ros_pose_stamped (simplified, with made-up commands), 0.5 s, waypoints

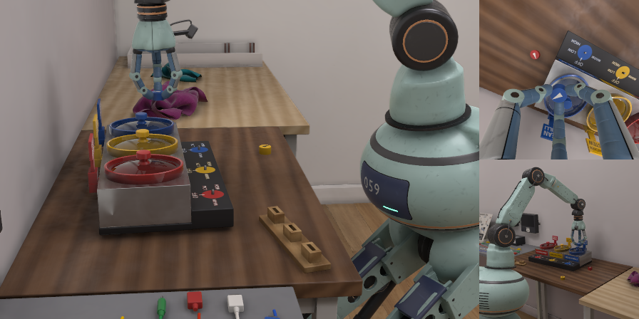R 390 -305 161, -4 -2 -100, 38 92 -4, 22, tips 0 -20 145, 16 9 146, -15 9 146. Base. Camera 833 955 456, -43 -85 -32, -89 45 0
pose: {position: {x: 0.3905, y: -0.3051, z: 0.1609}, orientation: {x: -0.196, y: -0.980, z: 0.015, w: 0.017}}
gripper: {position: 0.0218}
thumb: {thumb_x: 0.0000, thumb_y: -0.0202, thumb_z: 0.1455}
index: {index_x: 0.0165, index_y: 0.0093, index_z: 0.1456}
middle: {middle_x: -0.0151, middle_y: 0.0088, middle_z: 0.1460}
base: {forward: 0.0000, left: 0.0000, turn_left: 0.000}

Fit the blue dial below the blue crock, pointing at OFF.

pose: {position: {x: 0.3255, y: -0.2477, z: 0.1019}, orientation: {x: 0.077, y: -0.997, z: 0.024, w: 0.008}}
gripper: {position: 0.0072}
thumb: {thumb_x: 0.0000, thumb_y: -0.0092, thumb_z: 0.1403}
index: {index_x: 0.0016, index_y: 0.0007, index_z: 0.1373}
middle: {middle_x: 0.0000, middle_y: -0.0003, middle_z: 0.1379}
base: {forward: -0.0004, left: 0.0000, turn_left: 0.000}
